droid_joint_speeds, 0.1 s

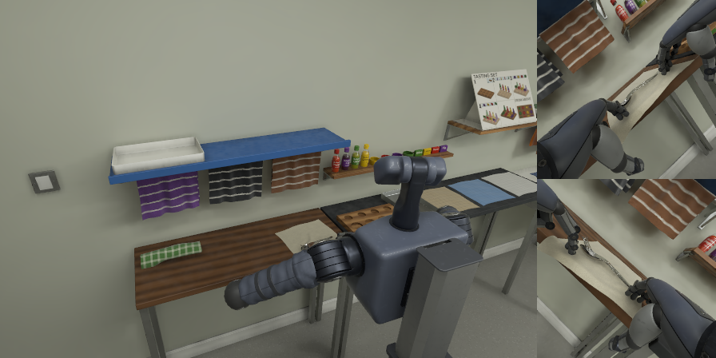R joints 59 46 -103 130 -13 -71 93, 453 -85 845, 39 11 -91, 88 25 41, 80, tips 15 -1 125, 21 94 125, 4 94 125, -13 95 122, -27 95 107. L joints 37 49 -88 134 -25 -75 85, 417 99 842, 44 -10 -89, -87 18 -45, 80, tips 15 1 124, 24 -93 125, 6 -95 125, -10 -41 66, -22 -39 60. Torso joints 682. Base. Camera -568 616 1816, 84 -29 -45, -32 -95 -1

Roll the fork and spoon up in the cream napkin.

[-0.03, -0.02, -0.03, -0.09, -0.06, 0.06, 0.05, 0.17, 0.000, 0.000, 0.000, 0.000, 0.000, 0.000, 0.000, 0.000, 0.000, 0.000, 0.000, 0.000, 0.000, 0.000, 0.000, 0.00, -0.01, 0.00, -0.02, 0.01, 0.01, 0.00, 0.33, 0.000, 0.000, 0.000, 0.000, 0.000, 0.000, 0.000, 0.000, 0.000, 0.000, 0.000, 0.000, 0.000, 0.000, 0.000, 0.003, 0.000, 0.000, 0.00]
